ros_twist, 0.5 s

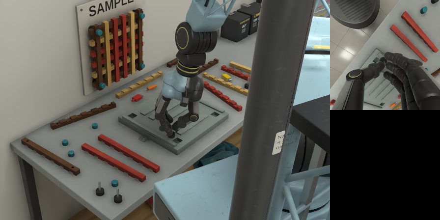R 521 -6 930, 9 16 -98, 50 84 18, 1, tips 0 -13 175, 30 7 177, 0 11 178, -30 7 177. Camera -377 513 1676, 73 -40 -56, -47 -88 2

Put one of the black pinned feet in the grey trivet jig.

twist: {linear: {x: 0.005, y: -0.039, z: -0.022}, angular: {x: 0.00, y: 0.00, z: -0.06}}
gripper: {position: 0.000}
thumb: {thumb_x: 0.000, thumb_y: 0.000, thumb_z: 0.000}
index: {index_x: 0.000, index_y: 0.000, index_z: 0.000}
middle: {middle_x: 0.000, middle_y: 0.000, middle_z: 0.000}
ring: {ring_x: 0.000, ring_y: 0.000, ring_z: 0.000}
